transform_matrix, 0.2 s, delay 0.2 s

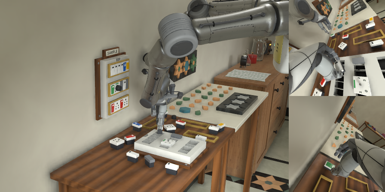R 621 -306 90, 7 -1 -100, -31 -95 -1, 45, tips 14 20 134, 25 81 136, 7 81 135, -11 43 71. L 559 47 98, -1 0 -100, -24 97 1, 39, tips 14 -23 134, 25 -78 135, 7 -78 135, -11 -46 61. Camera 269 1413 647, 25 -92 -29, -96 -26 2
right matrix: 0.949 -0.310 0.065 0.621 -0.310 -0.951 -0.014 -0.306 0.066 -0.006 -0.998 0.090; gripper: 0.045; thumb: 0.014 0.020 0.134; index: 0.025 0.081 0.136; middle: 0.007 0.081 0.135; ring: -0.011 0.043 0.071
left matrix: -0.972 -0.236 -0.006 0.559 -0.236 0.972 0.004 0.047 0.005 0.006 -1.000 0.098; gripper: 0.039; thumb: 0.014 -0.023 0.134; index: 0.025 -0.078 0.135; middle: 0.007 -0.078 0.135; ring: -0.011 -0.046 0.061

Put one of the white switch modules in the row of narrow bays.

right matrix: 0.948 -0.311 0.070 0.621 -0.310 -0.950 -0.016 -0.308 0.071 -0.007 -0.997 0.079; index: 0.026 0.081 0.136
left matrix: -0.618 -0.786 0.003 0.581 -0.786 0.618 0.001 0.067 -0.003 -0.001 -1.000 0.099; gripper: 0.024; thumb: 0.014 -0.054 0.125; index: 0.023 -0.062 0.131; middle: 0.006 -0.062 0.130; ring: -0.011 -0.046 0.060
